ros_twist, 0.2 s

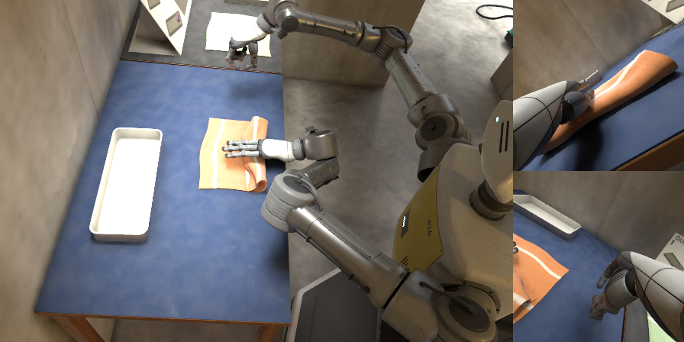R 657 -498 133, -4 14 -99, 96 29 0, 6, tips 17 35 122, 18 66 124, 7 47 80, -11 43 71. L 540 -259 -17, 45 10 -89, -86 -21 -46, 39, tips 31 -106 99, 29 -155 105, 5 -166 110, -19 -156 106. Base. Camera 441 502 980, 7 -59 -80, -96 -25 10

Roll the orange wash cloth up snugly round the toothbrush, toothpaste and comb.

right_twist: {linear: {x: 0.000, y: 0.000, z: 0.000}, angular: {x: 0.00, y: 0.00, z: 0.00}}
right_gripper: {position: 0.006}
right_thumb: {thumb_x: 0.000, thumb_y: 0.000, thumb_z: 0.000}
right_index: {index_x: 0.000, index_y: 0.000, index_z: 0.000}
right_middle: {middle_x: 0.000, middle_y: 0.000, middle_z: 0.000}
right_ring: {ring_x: 0.000, ring_y: 0.000, ring_z: 0.000}
left_twist: {linear: {x: 0.115, y: 0.026, z: -0.006}, angular: {x: 0.00, y: 0.00, z: 0.00}}
left_gripper: {position: 0.040}
left_thumb: {thumb_x: -0.003, thumb_y: 0.002, thumb_z: 0.005}
left_index: {index_x: 0.000, index_y: 0.000, index_z: 0.000}
left_middle: {middle_x: 0.000, middle_y: 0.000, middle_z: 0.000}
left_ring: {ring_x: 0.000, ring_y: 0.000, ring_z: 0.000}
cmd_vel: {linear: {x: 0.000, y: 0.000}, angular: {z: 0.00}}
